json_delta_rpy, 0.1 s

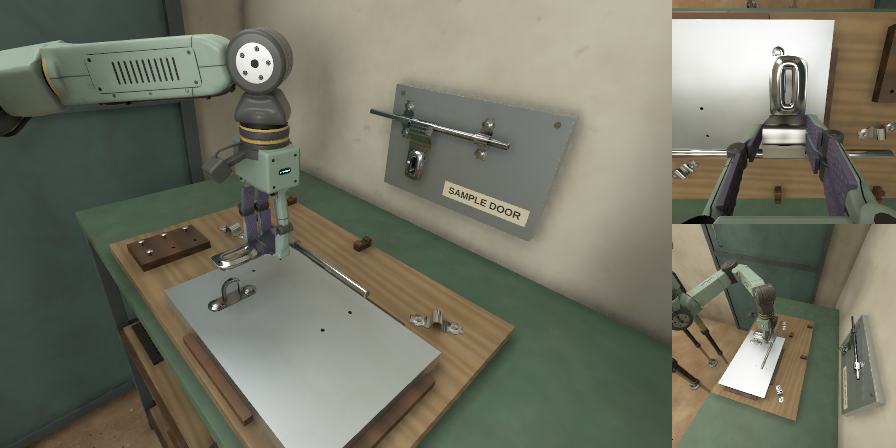R 645 120 116, 1 1 -100, -8 100 0, 52. Camera 423 -295 406, 56 66 -49, 78 -62 6

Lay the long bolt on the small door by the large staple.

{"arm": {"position": {"x": -4.8, "y": -4.0, "z": -5.0}, "grip": 0.35}}
